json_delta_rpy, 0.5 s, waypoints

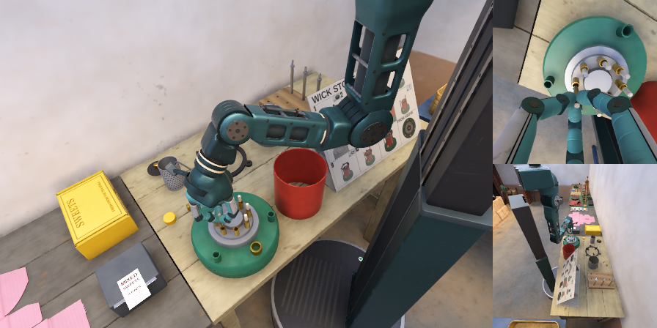R 319 193 165, 0 0 -100, -58 -81 0, 2, tips 0 -7 152, 9 5 152, -9 5 152. Base. Camera 85 491 707, 31 -62 -72, -93 -36 -9

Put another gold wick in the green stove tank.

{"arm": {"position": {"x": 0.2, "y": 0.2, "z": -30.5}, "rotation": {"roll": 0.3, "pitch": -0.3, "yaw": 0.0}, "grip": 0.00, "thumb": {"thumb_x": 0.0, "thumb_y": 10.1, "thumb_z": -5.9}, "index": {"index_x": -16.5, "index_y": -8.0, "index_z": -10.8}, "middle": {"middle_x": 16.0, "middle_y": -7.5, "middle_z": -10.0}}}
